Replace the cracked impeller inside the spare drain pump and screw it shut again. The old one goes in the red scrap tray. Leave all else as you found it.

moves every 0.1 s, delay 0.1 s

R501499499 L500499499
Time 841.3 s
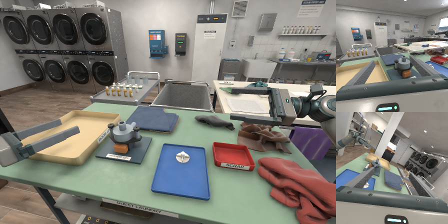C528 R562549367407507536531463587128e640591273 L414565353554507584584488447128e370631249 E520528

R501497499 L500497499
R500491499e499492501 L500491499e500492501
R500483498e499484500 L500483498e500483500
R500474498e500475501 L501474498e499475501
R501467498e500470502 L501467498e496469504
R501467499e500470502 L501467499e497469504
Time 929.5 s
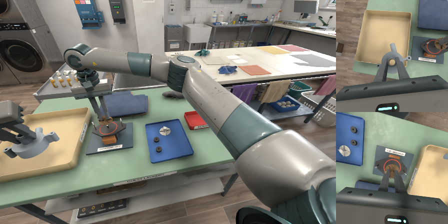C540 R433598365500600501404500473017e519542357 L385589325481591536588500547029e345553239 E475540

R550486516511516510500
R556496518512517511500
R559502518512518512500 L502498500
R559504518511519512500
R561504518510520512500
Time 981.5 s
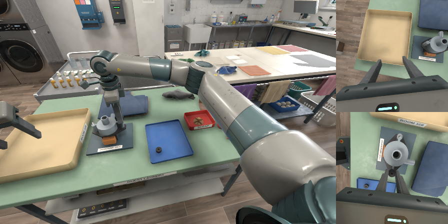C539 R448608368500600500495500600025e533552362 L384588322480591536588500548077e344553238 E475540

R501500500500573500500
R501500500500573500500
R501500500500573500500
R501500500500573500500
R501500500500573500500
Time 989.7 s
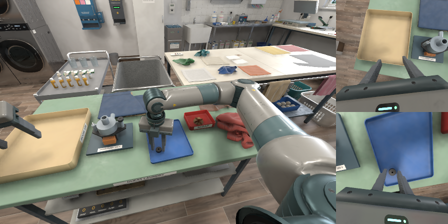C539 R492633345500600500599500486038e575569361 L384587322480591536588500548077e344553238 E475540

hold
hold
R501500499500500500462
hold
hold
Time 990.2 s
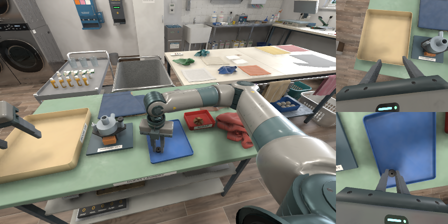C539 R493635344500600500599500486025e576570361 L384587322480591536588500548077e344553238 E475540

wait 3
R500483499
R499465500e497478504
R492448502502498502500e491469505
R482442505505495504500e486465506
R469445508508490507500
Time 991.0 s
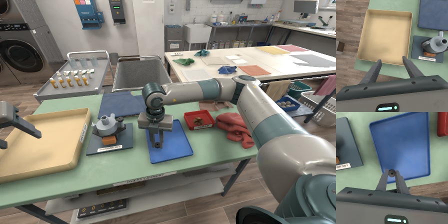C540 R490622345498600502599502488025e574562362 L384588322480591536588500548077e344553238 E475540

R458451511511487509500
R450457513513485510500
R445461514514484510500
R442464515514483509500
R440466515513482508500
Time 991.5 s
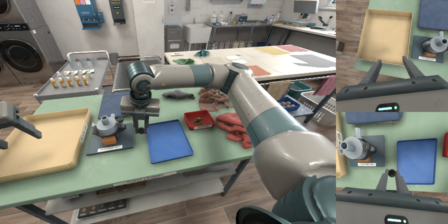C540 R470604351484597517598514510025e561552364 L384588322480591536588500548077e344553238 E475540

R437470515511481505500
R436474514508481502500
R436480513503480497500
R438484512500480493500
R442487511496481490500
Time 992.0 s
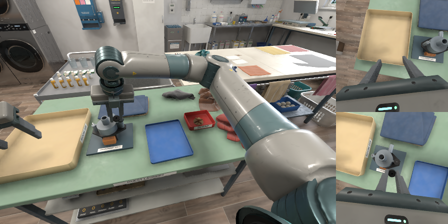C539 R444594357479596520592512538025e539546363 L384588322480591536588500548077e344553238 E475540

R447489510494482488500
R452490508492484487500
R456492507491485486500
R462501505491486488500
R468512504492488490500
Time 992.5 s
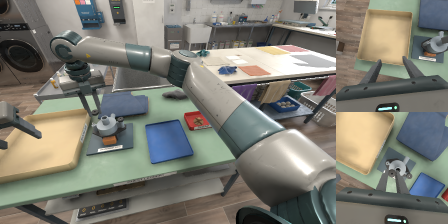C539 R424591361495600505582502558025e511540354 L384588322480591536588500548077e345553238 E475540

R480523503495492493500
R491530502
R498528501
R502523500
R502514499
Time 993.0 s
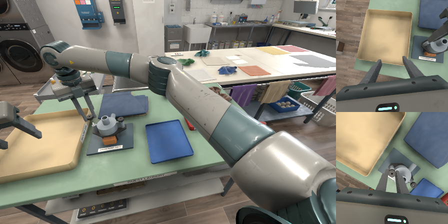C540 R418601362501600500577499563025e502545349 L385588322480591536588500548077e345553238 E475540

hold
hold
hold
hold
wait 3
R503499500
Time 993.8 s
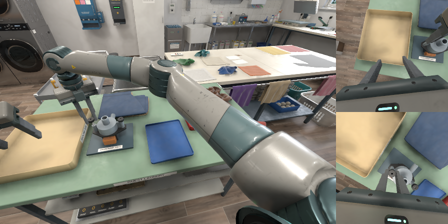C539 R418603362501600500577499563025e502546350 L384588322481591536588500548077e345553238 E475540

hold
hold
hold
hold
R501499499500479500500
R501499499499458500500
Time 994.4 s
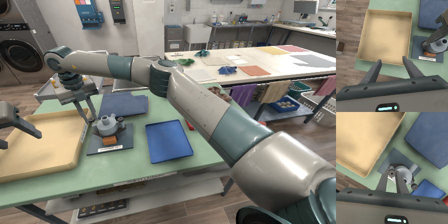C539 R419603362501600500575499567025e502546350 L384588322481591536588500548077e345553238 E475540

R501499499499441500500
R502499499500436500500
R502499499500434501500
R502500499500433501500
R502500499499433500500
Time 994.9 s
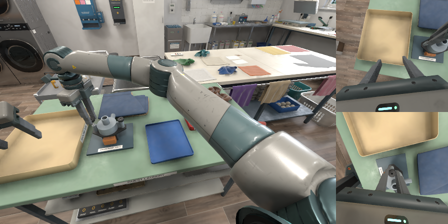C539 R419603362500600500497500600025e503546350 L384588322481591536588500548077e345553238 E475540

R501500499500433500500
R501500499500433500500
R501499499500433500500
R502499499500433500500
R502499499500433500500
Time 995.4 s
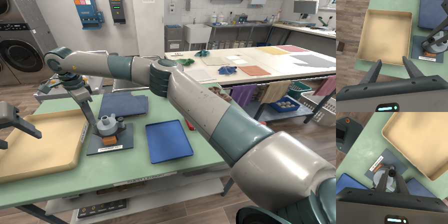C539 R419604362500600500417500555025e503546350 L384588322481591536588500548077e345553238 E475540

R502500499500433500500
R501500499500433500500
R501500499500433500500
R501499499500433500500
R501499499500433500500
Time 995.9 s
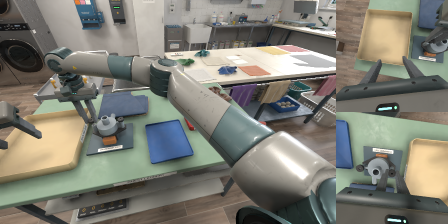C539 R419604362500600500406500465025e503546350 L384588322481591536588500548077e345553238 E475540

R501499499500437500500
R502500499500454500500
R502501499500478500500
R502502500500513500500
R502502500500543500500
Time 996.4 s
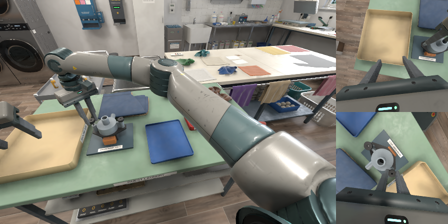C539 R419605362500600500437500423025e503546350 L384588322481591536588500548077e345553238 E475540

R501502499500562500500
R501501499500570500500
R502501499500572500500
R502502499500570500500
R502505499500558500500
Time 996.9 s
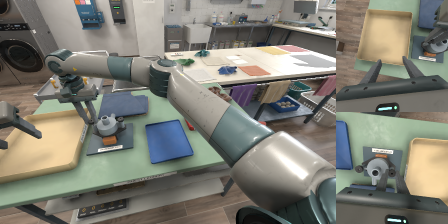C539 R419606362501600500400501505025e503546350 L384588322481591536588500548077e345553238 E475540

R502507499500546500500
R502508499500547500500e498510499
R502503499500556500500e499508499
R502501498500565500500
R502501498500570500500
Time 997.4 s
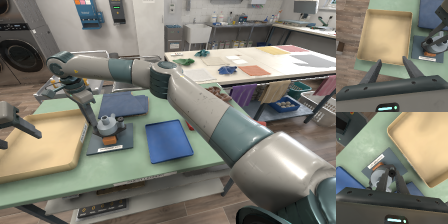C539 R419607362501600500431501573025e503548350 L384588322481591536588500548077e345553238 E475540

R502501498500571500500
R502501498500572500500
R502501498501572500500
R501501498501572500500
R501501498501571500500
